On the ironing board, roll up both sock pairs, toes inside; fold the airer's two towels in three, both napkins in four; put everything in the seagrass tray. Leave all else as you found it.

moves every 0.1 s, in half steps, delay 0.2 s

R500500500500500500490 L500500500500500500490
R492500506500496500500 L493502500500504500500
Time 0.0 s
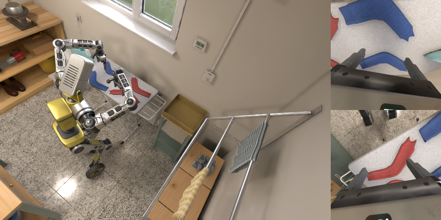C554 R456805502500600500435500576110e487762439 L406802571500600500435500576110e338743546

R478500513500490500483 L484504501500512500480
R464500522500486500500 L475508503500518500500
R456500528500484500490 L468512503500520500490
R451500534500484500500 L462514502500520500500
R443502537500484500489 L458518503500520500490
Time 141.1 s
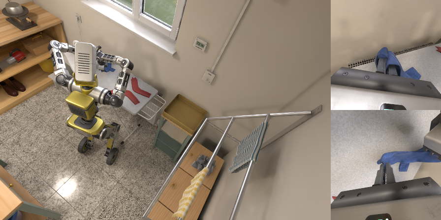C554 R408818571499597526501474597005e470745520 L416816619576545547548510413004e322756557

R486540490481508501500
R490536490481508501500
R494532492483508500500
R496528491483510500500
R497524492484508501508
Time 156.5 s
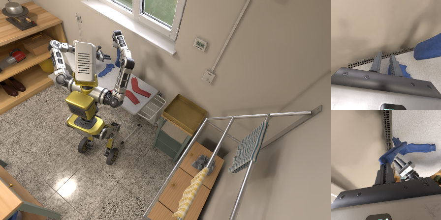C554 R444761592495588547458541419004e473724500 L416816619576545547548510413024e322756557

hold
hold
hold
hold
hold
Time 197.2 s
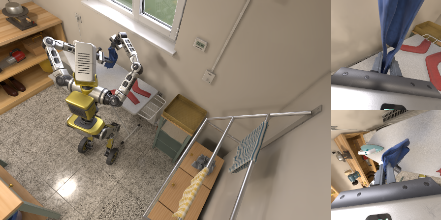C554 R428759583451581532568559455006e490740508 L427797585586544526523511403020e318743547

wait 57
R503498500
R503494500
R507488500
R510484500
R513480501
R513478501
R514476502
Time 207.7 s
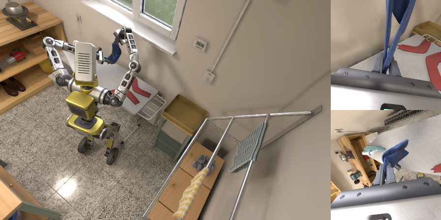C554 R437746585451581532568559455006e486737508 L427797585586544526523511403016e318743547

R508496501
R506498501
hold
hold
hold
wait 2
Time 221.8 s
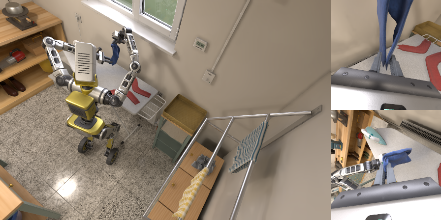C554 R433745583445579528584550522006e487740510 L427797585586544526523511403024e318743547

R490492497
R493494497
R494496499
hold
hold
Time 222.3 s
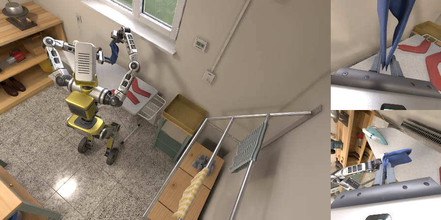C554 R431744582445579528584550522006e485739510 L427797585586544526523511403024e318743547

L500500500500500500494
hold
L500500500500500500495
hold
L500500500500500500487
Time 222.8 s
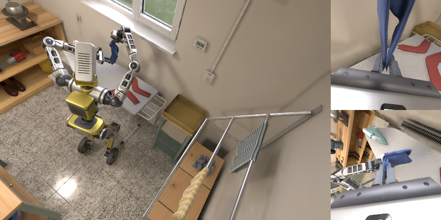C554 R431744582445579528584550522006e485739510 L427797585586544526523511403012e318743547

hold
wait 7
R499500498
hold
hold
hold
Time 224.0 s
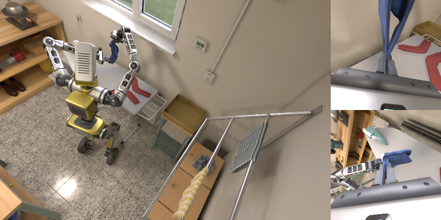C554 R431744582445579528584550522006e485739510 L427797585586544526523511403004e318743547

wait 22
R501500502501510504500 L500500500479490495500
R503500500500522510500 L500500500460480489500
R506500501499526513500 L500500500451476486500
R507502503499526513500 L500500500451474486500
R506504505498528511500e526494474 L500500500451474486500
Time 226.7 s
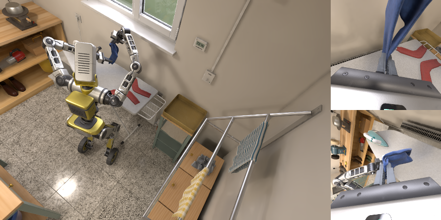C554 R431744582445577533583554513006e488739509 L427797585586544526532492406004e318743547

R510504503499528513500 L500500500451476486500
R511502505499528513500 L500500500451476486500
R512504506499526513500 L500500500451476486500
R512506506498526511500 L500500500451474486500
R515506507498528511500 L500500500451474486500
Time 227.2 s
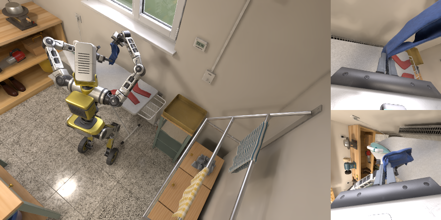C554 R433745583447571546577563492006e496738503 L427797585586544525548448429004e318743547

R515506507499528513500 L500500500452476487500
R515506507499528513500 L500500500452476487500
R515506507496528512500 L500500500451476486500
R515506507498528511500 L500500500452476484500
R513508508499526513500 L500500500451476486500
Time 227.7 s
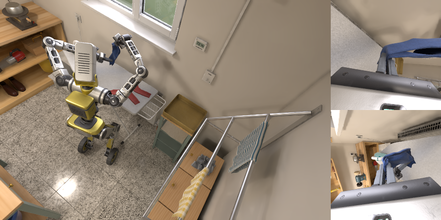C554 R437747585453566558565571473006e500738498 L427797585586544526550418472004e318743547

R515508507499526513500 L500500500451474486500
R515508507499528513500 L500500500452474487500
R512508506498528511500 L500502500452476487500
R509508506496528512500 L500502500451476486500
R509510506498528514500 L500500500451476486500
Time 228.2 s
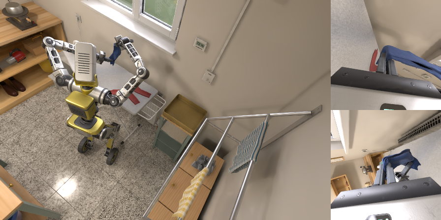C554 R441749587461562568548577458006e502736493 L427797585586544526539411522004e318743547

R506508505499528513500 L500500500451476486500
R505508504498528511500 L500500500451476486500
R502508503498528511500 L498500501451474486500
R501510502499526513500e479474483 L498500501451474486500
R498510501500522510500e479478488 L499500498452476487500
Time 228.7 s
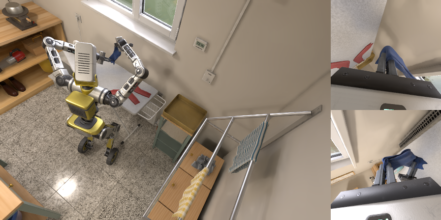C554 R442751588473560575527580446006e500731490 L428797585586544525518427566004e318743547

R497508500500516507500e484484494 L500500497455478488500
L500500500471486491500
R500502500500504503500
hold
hold
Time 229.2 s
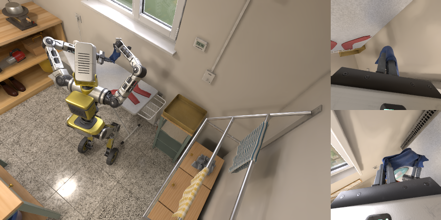C554 R442753589480558579514581443006e496727487 L427797585586544525497454589004e318743547

hold
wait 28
R500502500 L500502500479490495500
R498506501500500503500 L500502500462480490500
R498510501498500504500 L500500500455476488500
R498510501498500504500 L500500500454476486500
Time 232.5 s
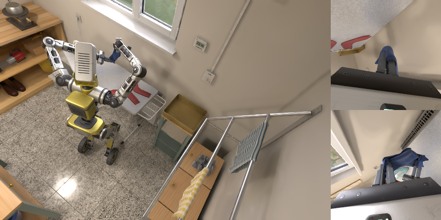C554 R442754589481559579514581443006e496727487 L427797585586544525494458591004e318743547

R498508501499500506500 L500500500454476486500
R498508501 L500500500454478486500
R498508501500500503500 L500500500455478488500
R497508502500500503500 L500500500455476488500
R497508502499500506500 L500500500455476488500
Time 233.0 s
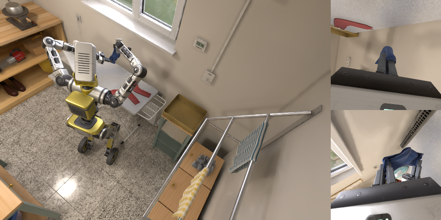C554 R441756589478559578511581442006e496728488 L427797585586544526471501596004e318743547

R498510501 L500500500454478486500
R498508501498500504500 L500500500455478485500
R498508501498500504500 L500500500456476487500
R497508502501500504500 L500502500455476488500
R498510501501500504500 L500500500454478486500
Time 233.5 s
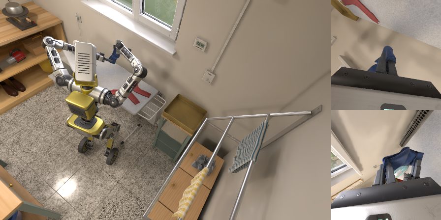C554 R441758589476559577508581441006e497729489 L427797585586544526455542579004e319743547

R497510500 L500500500454478486500
R497510500498500504500 L500500500455476488500
R497510502499500506500 L500500500455476488500
R497508502499500506500 L500500500454478486500
R498508501 L500500500455478485500e502498499
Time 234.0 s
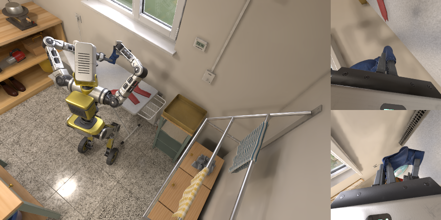C554 R440761590474558577506580441006e498729490 L427797585586544526449574543004e319743547

R500508500500500503500 L500500500455476488500
R497510502498498504500 L497502500455476488500
R497508502499500506500 L500500500455478488500e500500497
R498508501501500504500 L500500500454478486500
R498508501500500503500 L500500500458478488500e502498499
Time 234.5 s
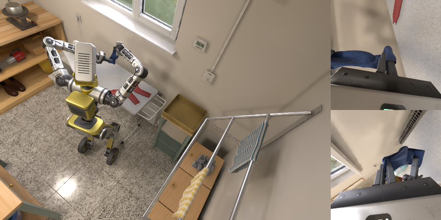C554 R439763590471558576504580440006e499731491 L427797585586544526455589498004e319743547

L500500500473486492500e503494498
R500502500
R499500498501500502500 L500500500
hold
hold
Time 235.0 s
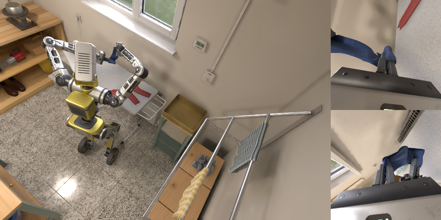C554 R439765590470558576502580440006e499731491 L428797585586544526466587466004e319742547

hold
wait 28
R500502500498500501500 L500500500481490494500
R498506501500500503500 L500500500463482489500
R497510502499500506500 L500500500455478488500
R496512501 L498500501454476486500
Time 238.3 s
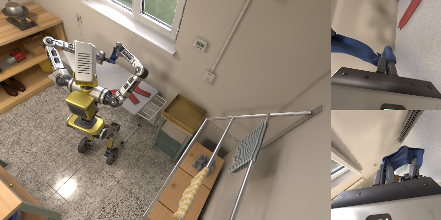C554 R439765590469558576502580440006e499731491 L427797585586544526468586461004e319742547

R496510501498500504500 L500500500454476486500
R497508500 L500500500456478487500
R497510502499500506500 L498502501456478487500
R497510502 L500500500455476488500
R498510501501500504500 L502500499455476488500
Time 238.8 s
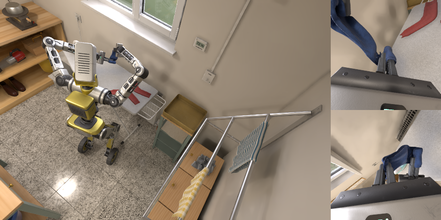C554 R438768590467558575499579439006e500732492 L428797585586544526489565425004e318744548

R496510501500500503500 L500500500455478488500
R496510501498500504500 L498500501455478485500
R496508501498500504500 L498500501455476485500
R497508500499500506500 L500500497455476488500
R498508501 L502500499455478488500
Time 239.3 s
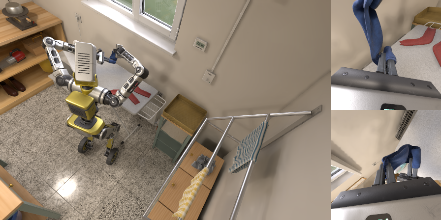C554 R437771591465557574497579438006e500733493 L427797585586544526513529405004e318743548

R497510502500500503500 L500500500455478488500
R496510501501500504500 L498500501455478488500
R496508501499500506500 L500500500455478488500
R498508501 L500500500456476487500
R497508502498500504500 L500502500456476487500
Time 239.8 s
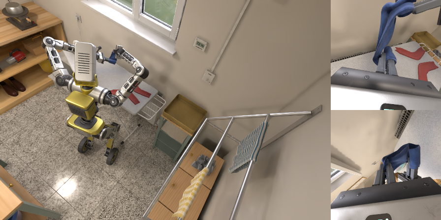C554 R435773591463556574494578438006e500734494 L427797585586544525535486407004e318743547

R496508501 L500502500458478488500
R498504501500500503500 L500500500473488492500
R500502500 L500500500490496497500
hold
hold
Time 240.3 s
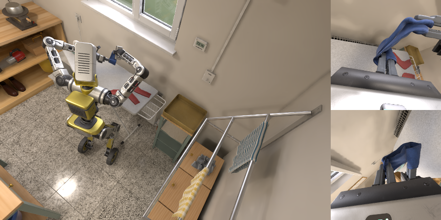C554 R435775591461556573492577437006e500735495 L427797585586544526547451426004e318743547

hold
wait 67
R505502479
R509506457497498500500
R511512449493498497500
R507520451489498498500
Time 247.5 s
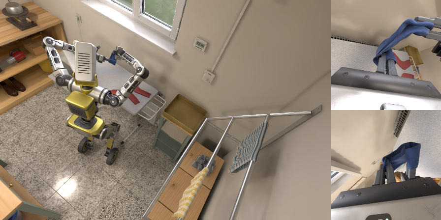C554 R435775590461556573492577437006e501735494 L427797585586544526547451426004e318743547

R501526456486496498500 L498500501
R499528460485494496500
R496532466485494496500
R492534471482494495500
R491534477482494495500
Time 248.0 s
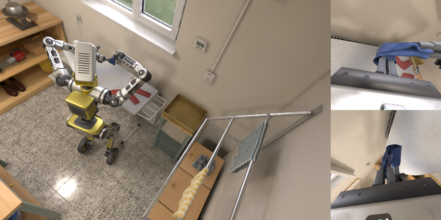C554 R437781577460563566496571430006e506736488 L427797585586544526547451426004e318743547

R490534482482494495500
R488534486483496497500
R487532492485496496500
R488530496488496496500
R487528499492496499500
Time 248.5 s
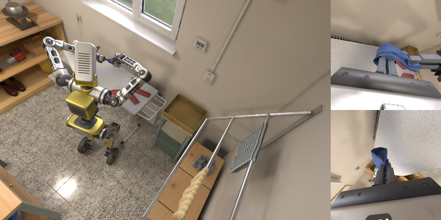C554 R434789572460574554502560420006e506738491 L427797585586544526547451426004e318743547

R488526504494498499500
R489522505
R490520507
R490518507
R493514507
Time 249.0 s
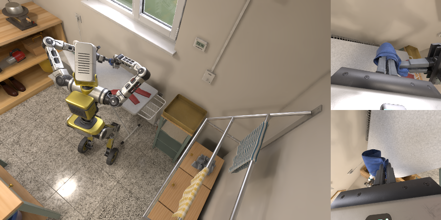C554 R431796572460578548505554416006e503739496 L427797585586544526547451426004e318743547

R493512507
R493512507
R493512507
R494512509
R494512509
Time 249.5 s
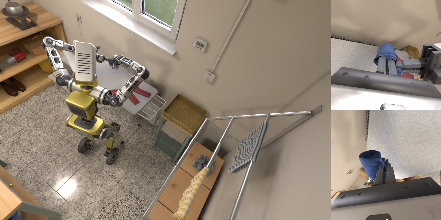C554 R429800574460578548505554416006e501740499 L427797585586544526547451426004e318743547

R495510506
hold
R498506501
hold
hold
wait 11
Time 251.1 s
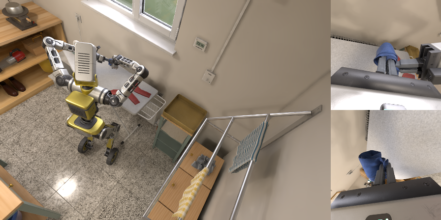C554 R428801576460578548505555416006e500740501 L427797585586544526547452426004e318743547

hold
R499506496497500500510
R500508490497500500518
R502506489
R503502490500500500510
R504498485
R506492481500500500510
R513484476
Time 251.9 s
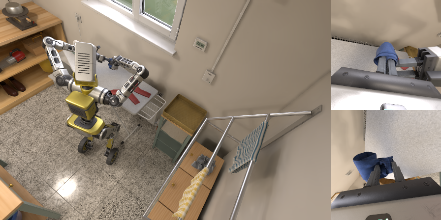C554 R428802573460579547505553416034e501740500 L427796585586544526547451426004e318743547

R516474474500500500507
R517472479498498501500
R515470487498498504508
R516470501496498508500
R518470515496498508507
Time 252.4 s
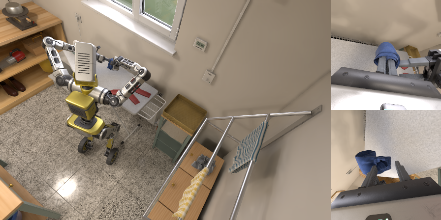C554 R431798568460578547506553416051e505739494 L427797585586544526547451426004e318743547

R515478529495498506500
R512486538495498506507
R508492543495498506500
R505496543497498507507
R503498539497500507500
